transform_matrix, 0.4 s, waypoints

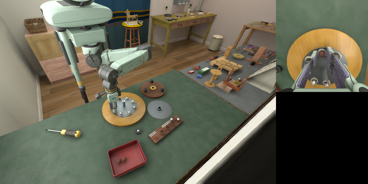R 601 -50 43, -1 0 -100, -98 19 1, 26. Base. Camera 1083 -218 619, -61 43 -67, 56 83 2
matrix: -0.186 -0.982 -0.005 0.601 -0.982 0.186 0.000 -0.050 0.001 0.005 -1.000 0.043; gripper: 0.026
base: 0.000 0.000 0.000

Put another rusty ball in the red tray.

matrix: -0.187 -0.982 0.000 0.607 -0.982 0.187 -0.004 -0.052 0.004 -0.001 -1.000 0.071; gripper: 0.010
